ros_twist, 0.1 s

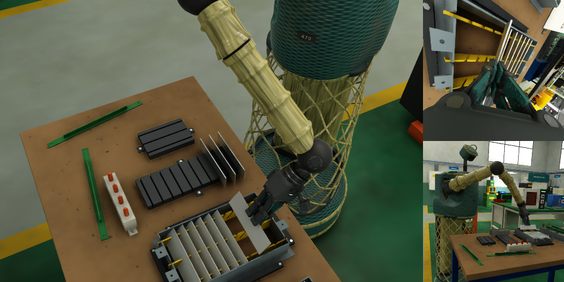R 759 90 105, 50 -40 -76, 62 -45 64, 2. Base. Camera 1397 291 1166, -58 -30 -76, -46 89 0

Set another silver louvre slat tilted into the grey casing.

twist: {linear: {x: 0.003, y: -0.005, z: -0.011}, angular: {x: 0.00, y: 0.00, z: 0.00}}
gripper: {position: 0.000}
cmd_vel: {linear: {x: 0.000, y: 0.000}, angular: {z: 0.00}}
